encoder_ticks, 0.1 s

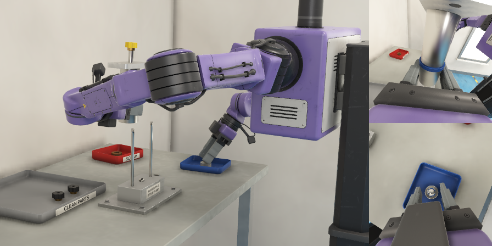R joints 96 79 48 124 -119 -30 31, 446 -250 857, 45 36 -82, 63 -78 0, 48. L joints 108 84 55 111 12 -67 94, 441 209 1080, 7 -98 -17, -100 -7 -1, 50. Torso joints 801. Base. Camera -411 1482 1348, 47 -86 -19, -88 -48 3
3142,2948,2592,3460,695,1701,2400,48,3273,3004,2675,3312,2190,1284,3121,50,801,0,0,2048

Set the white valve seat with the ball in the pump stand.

3136,2946,2591,3457,683,1709,2404,48,3274,3008,2677,3315,2194,1284,3120,40,801,0,0,2048
